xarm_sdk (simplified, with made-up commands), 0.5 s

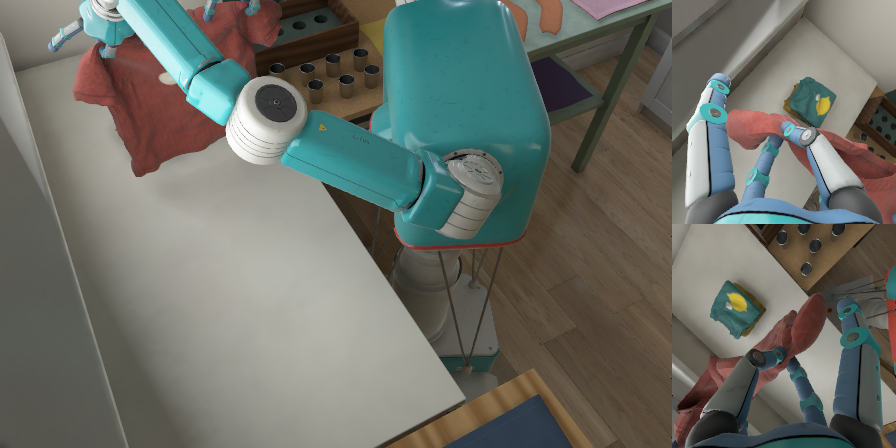R 395 -131 1168, 11 -22 -97, -43 87 -24, 0, tips 0 -5 124, 75 0 122, 0 8 124, -75 0 122. L 629 -11 1173, 42 -38 -82, 26 -82 51, 0, tips 0 5 125, 76 0 122, 0 -8 125, -76 0 122. Base. Camera 259 863 1799, -2 -61 -79, -100 2 1
right.set_servo_cartesian([395.4, -131.2, 1168.0, -165.9, 0.0, -153.9])
right.set_gripper_position(0)
right.move_thumb(0.0, -4.5, 123.5)
right.move_index(75.4, 0.0, 122.0)
right.move_middle(0.0, 8.1, 123.9)
right.move_ring(-74.9, 0.0, 121.9)
left.set_servo_cartesian([629.0, -11.5, 1173.0, 148.2, -14.5, 26.2])
left.set_gripper_position(0)
left.move_thumb(0.0, 4.6, 124.8)
left.move_index(75.6, 0.0, 121.9)
left.move_middle(0.0, -7.8, 124.9)
left.move_ring(-75.6, 0.0, 122.0)
base.move(0.0, 0.0, 0.0)

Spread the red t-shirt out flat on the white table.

right.set_servo_cartesian([394.6, -128.3, 1168.2, -165.7, 0.0, -153.9])
right.move_thumb(0.0, 19.8, 104.3)
right.move_index(75.3, 0.0, 122.1)
right.move_middle(0.0, -27.2, 93.5)
right.move_ring(-75.0, 0.0, 121.8)
left.set_servo_cartesian([628.6, -7.7, 1173.7, 148.0, -14.5, 26.2])
left.move_thumb(0.0, -24.0, 103.0)
left.move_index(75.3, 0.0, 122.1)
left.move_middle(0.0, 29.8, 92.1)
left.move_ring(-75.8, 0.0, 122.0)
base.move(0.3, 0.3, -0.3)
